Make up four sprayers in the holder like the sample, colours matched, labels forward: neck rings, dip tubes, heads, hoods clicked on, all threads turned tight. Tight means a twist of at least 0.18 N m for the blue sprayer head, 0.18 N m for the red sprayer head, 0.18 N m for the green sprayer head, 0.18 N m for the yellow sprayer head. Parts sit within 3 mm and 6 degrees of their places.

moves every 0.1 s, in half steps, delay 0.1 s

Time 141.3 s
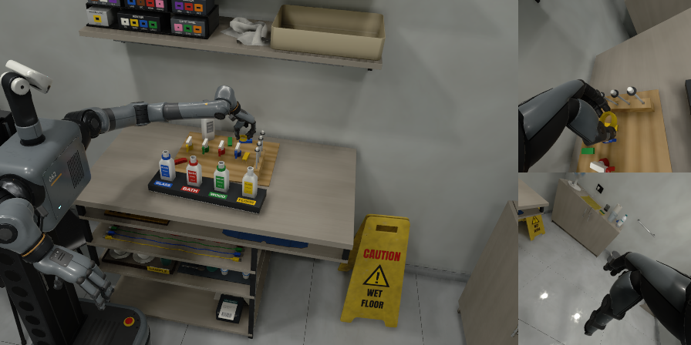C537 R407710416501600500599499484096t517487622i529606623m506607625r482607621e308712408 L494759650487599504409490459028t516479624i525434624m506434625r487458557e391730645

L515482391500500507500
L520492390501500509500
L524498392501500509500
L528506394500500510500
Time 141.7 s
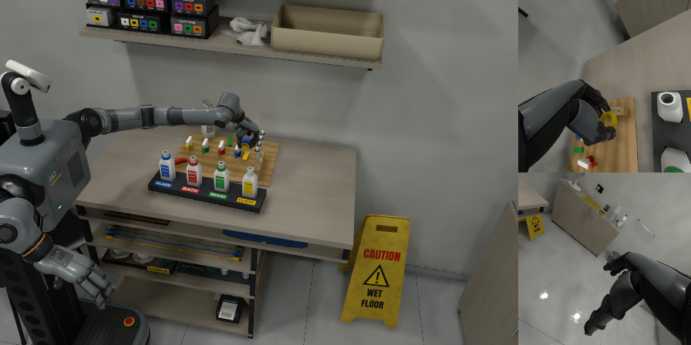C537 R407709416501600500599499484096t517487622i529606623m506607625r482607621e308712408 L497755627481598505410484459028t516479624i525434624m506434625r487458557e402731637

L529510400500500507500
L526512420500500507500
L519512444
L510506473
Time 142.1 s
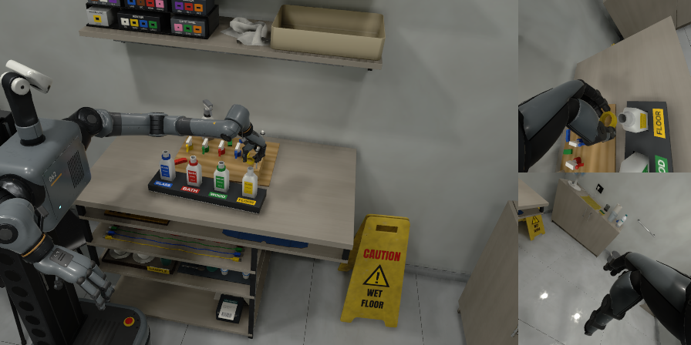C537 R407710416501600500599499484096t517487622i529606623m506607625r482607621e308712408 L502757609476597505411480458028t516479624i525434624m506434625r487458557e410731628

L503502493
hold
hold
L500500500
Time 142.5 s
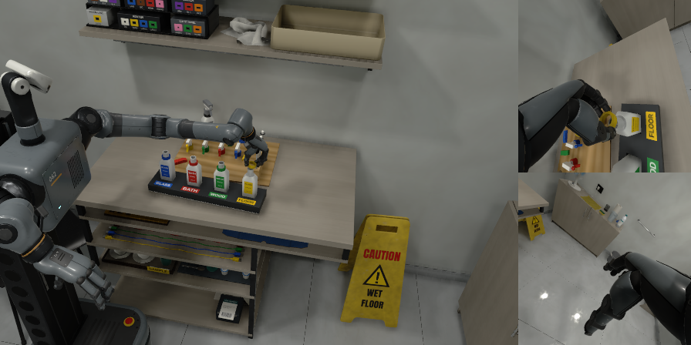C537 R407709417501600500599499484096t517487622i529606623m506607625r482607621e308712408 L503758606475597505411479459028t516479624i525434624m506434625r487458557e412731625

hold
L500502497
L501504494503500500500
L503506493
L502508496
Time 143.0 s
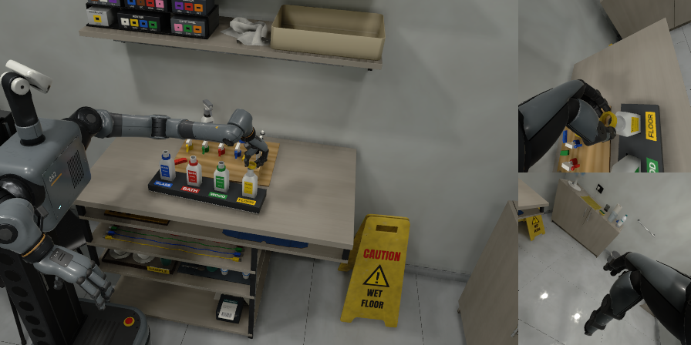C537 R407710416501600500599499484096t517487622i529606623m506607625r482607621e308712408 L503758605475597506411480458028t516479624i525434624m506434625r487458557e412732625

L500508497
L496508501
L492506503
L492504503
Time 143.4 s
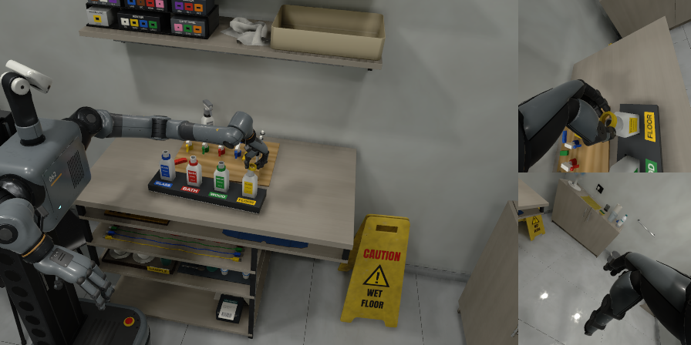C537 R407710416501600500599499484096t517487622i529606623m506607625r482607621e308712408 L503760604475597506411480458028t516479624i525434624m506434625r487458557e412732624

L491504501500500497500
L491504501499500488500
L491504501496500481500
L492506503495500476500
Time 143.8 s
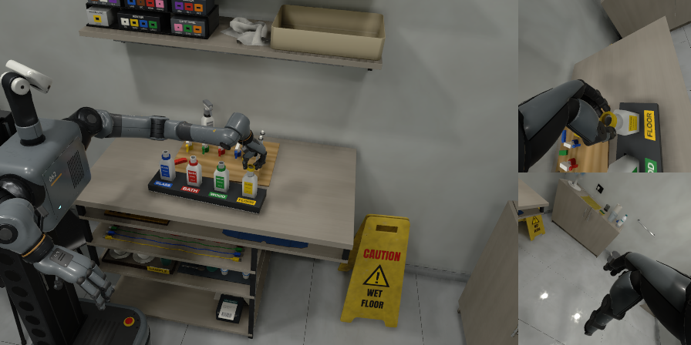C537 R407710416501600500599499484096t517487622i529606623m506607625r482607621e308712408 L502761605479598506411483459028t516479624i525434624m506434625r487458557e409734627

L492506503495500476500e461516531
L496508501495500476500e464512528
L497508500496500481500e470514519
L499510498
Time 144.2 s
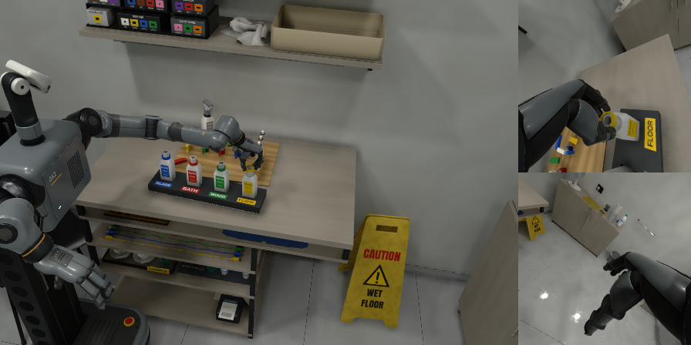C537 R407710417501600500599499484096t517487622i529606623m506607625r482607621e309712408 L501762605496600502409498459028t516479624i525434624m506434625r487458557e401738633

L503510500
L503512500500500500500
L500510500
L498510501
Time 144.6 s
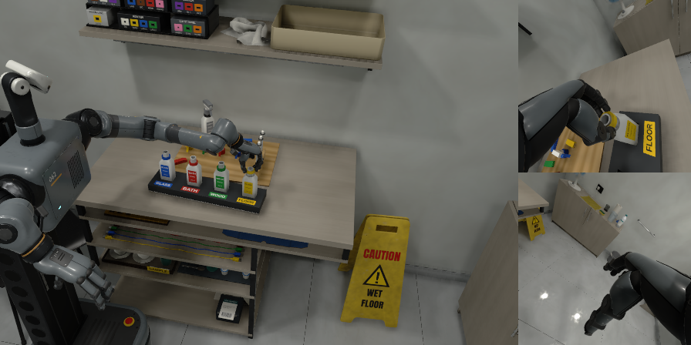C537 R407710416501600500599499484096t517487622i529606623m506607625r482607621e309712408 L501765605500600501409501459028t516479624i525434624m506434625r487458557e399739634

L500510500
L500510500
L500510500
L500510500
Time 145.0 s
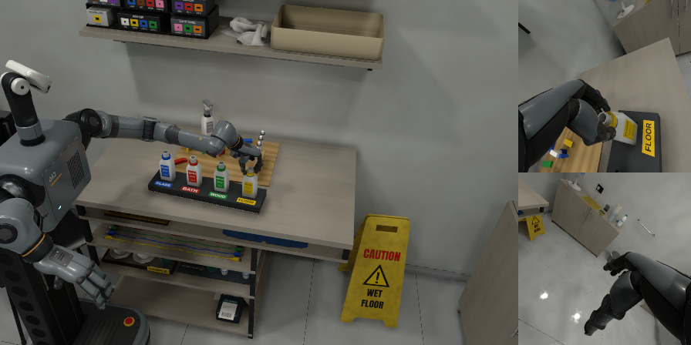C537 R407710416501600500599499484096t517487622i529606623m506607625r482607621e309712408 L501767605501600501409501459028t516479624i525434624m506434625r487458557e399740634

L500508500
hold
hold
L500504500
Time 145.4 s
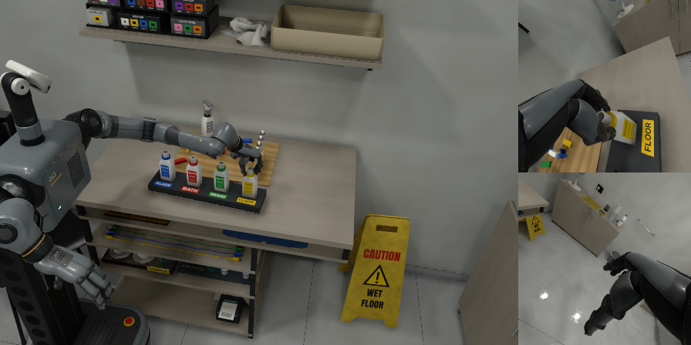C537 R407710416501600500599499484096t517487622i529606623m506607625r482607621e308712408 L501768605501600501409501459028t516479624i525434624m506434625r487458557e399741634

hold
Lt501490498i500504499m500505498r500499500
Lt500498500i500501500m500501500r500499500
L500504500t500501500i500499500m500499500r500501500
Lt500501500i500498500m500499500r500501500
Lt500502500i500498500m500498500
Lt500502500i500497500m500498500
Lt500503500m500497500
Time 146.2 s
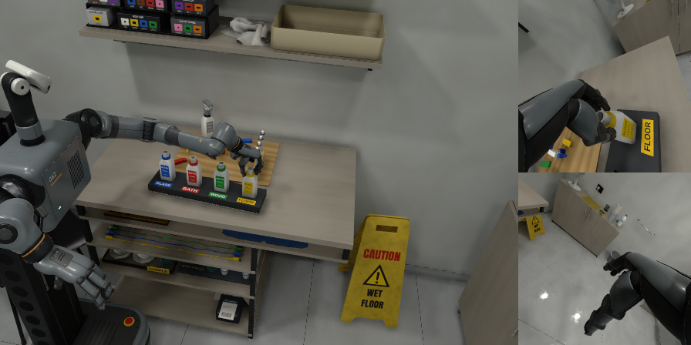C537 R407710416501600500599499484096t517487622i529606623m506607625r482607621e308712408 L501769605500600501409501459033t516481624i525432624m506432625r487458557e398741633

Lt500501500i500497500m500496500r500500502
Lt500498500i500497500m500496500r500501505
Lr500502506
Lt501497500r500501506
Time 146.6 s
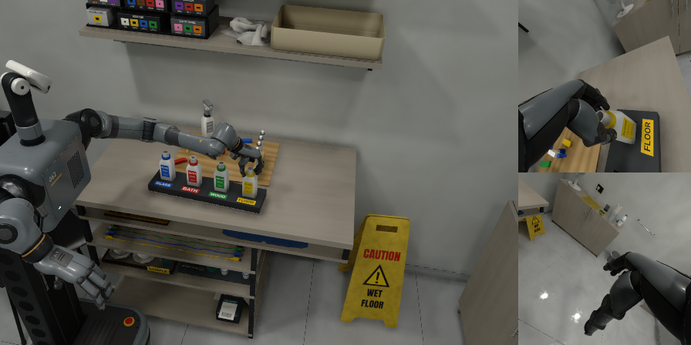C537 R407710416501600500599499484096t517487622i529606623m506607625r482607621e309712408 L501769605500600501409501459037t516481624i526428624m506427625r487459561e398741633

L500498500r500500505
L500490500
L500464500r500500502
L503446510500504500500
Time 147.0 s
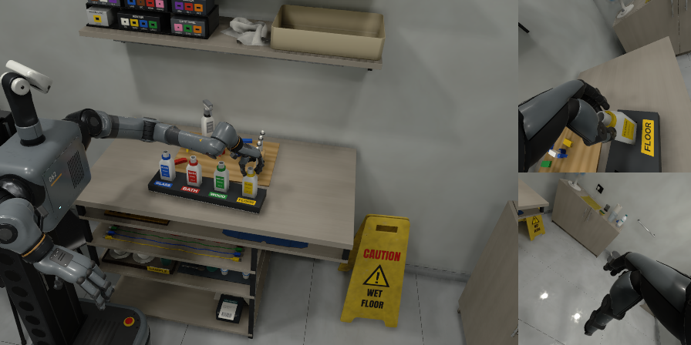C537 R407710416501600500599499484096t517487622i529606623m506607625r482607621e309712408 L501767605500600501409501459036t517480624i526428624m506427625r487460566e399741634

L506450543500514500500
L510466576500524500500
L515486600498530501500
L516498609498530501500
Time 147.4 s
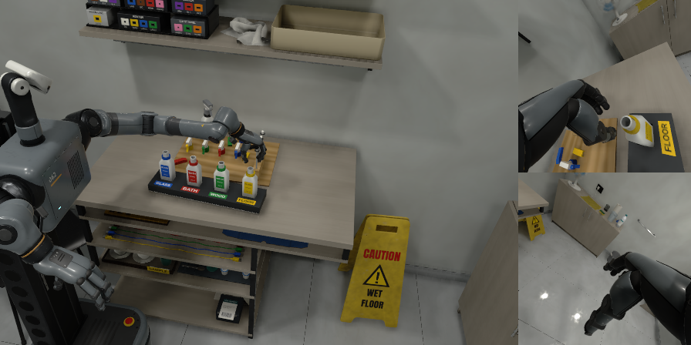C537 R407710416501600500599499484096t517487622i529606623m506607625r482607621e308712408 L503758616500600501404501471036t517480624i526428624m506427625r487460566e398736637

L514504608498528501500
L512502599500524500500
L510504579500516500500
L507504554500510500500
